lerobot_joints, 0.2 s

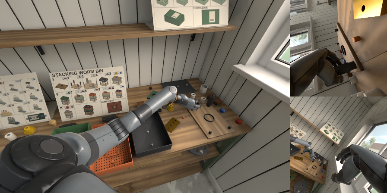R joints -33 64 78 118 133 -76 -28, 362 -441 446, 43 37 -82, 64 52 57, 44, tips 16 16 123, 26 76 124, 6 77 125, -13 40 66. L joints 38 16 -18 67 83 -47 -133, 747 39 73, 85 -32 -42, 34 94 -3, 29, tips 12 -24 123, 26 -70 125, 6 -69 125, -14 -43 56. Torso joints 706. Base. Head 30 42. Camera 122 41 618, 64 37 -67, 50 -87 0
{"right_j1.pos": -33.1, "right_j2.pos": 63.6, "right_j3.pos": 77.5, "right_j4.pos": 117.7, "right_j5.pos": 132.6, "right_j6.pos": -76.4, "right_j7.pos": -28.2, "right_grip.pos": 46, "right_thumb_x.pos": 16.1, "right_thumb_y.pos": 16.3, "right_thumb_z.pos": 123.0, "right_index_x.pos": 26.2, "right_index_y.pos": 76.3, "right_index_z.pos": 124.2, "right_middle_x.pos": 5.6, "right_middle_y.pos": 77.0, "right_middle_z.pos": 124.6, "right_ring_x.pos": -13.1, "right_ring_y.pos": 40.4, "right_ring_z.pos": 66.3, "left_j1.pos": 37.6, "left_j2.pos": 16.4, "left_j3.pos": -17.6, "left_j4.pos": 67.1, "left_j5.pos": 83.0, "left_j6.pos": -47.4, "left_j7.pos": -132.9, "left_grip.pos": 31, "left_thumb_x.pos": 11.9, "left_thumb_y.pos": -23.9, "left_thumb_z.pos": 123.0, "left_index_x.pos": 25.6, "left_index_y.pos": -70.3, "left_index_z.pos": 124.7, "left_middle_x.pos": 5.6, "left_middle_y.pos": -69.0, "left_middle_z.pos": 124.6, "left_ring_x.pos": -13.5, "left_ring_y.pos": -42.6, "left_ring_z.pos": 56.4, "t1.pos": 706.1, "forward.pos": 0.0, "left.pos": 0.0, "turn_left.pos": 0.0, "pan.pos": 29.9, "tilt.pos": 42.0}

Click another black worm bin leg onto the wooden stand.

{"right_j1.pos": -33.2, "right_j2.pos": 63.4, "right_j3.pos": 77.7, "right_j4.pos": 117.8, "right_j5.pos": 132.7, "right_j6.pos": -76.5, "right_j7.pos": -28.2, "right_grip.pos": 46, "right_thumb_x.pos": 15.7, "right_thumb_y.pos": 15.6, "right_thumb_z.pos": 123.0, "right_index_x.pos": 26.7, "right_index_y.pos": 77.1, "right_index_z.pos": 124.1, "right_middle_x.pos": 5.6, "right_middle_y.pos": 77.6, "right_middle_z.pos": 124.1, "right_ring_x.pos": -13.4, "right_ring_y.pos": 41.1, "right_ring_z.pos": 65.6, "left_j1.pos": 37.4, "left_j2.pos": 18.3, "left_j3.pos": -18.1, "left_j4.pos": 72.8, "left_j5.pos": 80.3, "left_j6.pos": -48.1, "left_j7.pos": -126.3, "left_grip.pos": 39, "left_thumb_x.pos": 12.9, "left_thumb_y.pos": -18.3, "left_thumb_z.pos": 123.0, "left_index_x.pos": 26.1, "left_index_y.pos": -75.8, "left_index_z.pos": 124.6, "left_middle_x.pos": 5.6, "left_middle_y.pos": -74.0, "left_middle_z.pos": 124.5, "left_ring_x.pos": -13.5, "left_ring_y.pos": -42.1, "left_ring_z.pos": 58.4, "t1.pos": 706.2, "forward.pos": 0.0, "left.pos": 0.0, "turn_left.pos": 0.0, "pan.pos": 29.9, "tilt.pos": 42.0}
